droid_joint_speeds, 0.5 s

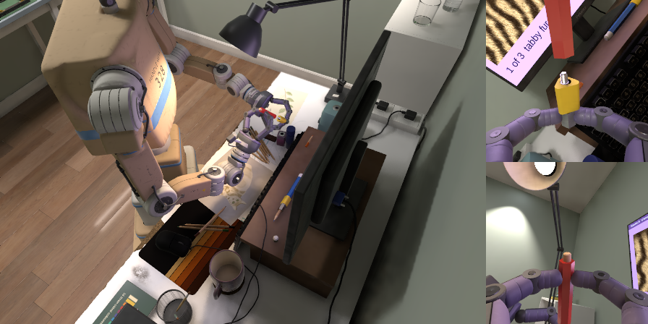R joints -1 9 -31 78 -3 61 87, 392 -83 274, 57 48 67, 53 -84 15, 7, tips 0 -13 129, 0 11 130. L joints 14 3 -33 81 -20 -4 53, 476 -58 178, 62 -78 -13, -60 -35 -72, 9, tips 0 14 130, 0 -11 131. Torso joints 555. Base. Camera 228 -842 1020, 7 60 -79, 99 -15 -3

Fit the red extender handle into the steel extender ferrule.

[0.00, 0.00, 0.00, 0.00, 0.00, 0.00, 0.00, 1.00, 0.000, 0.000, 0.000, 0.000, 0.000, 0.000, 0.00, 0.00, 0.00, 0.00, 0.00, 0.00, 0.00, 1.00, 0.000, 0.000, 0.000, 0.000, 0.000, 0.000, 0.000, 0.004, 0.019, -0.134]
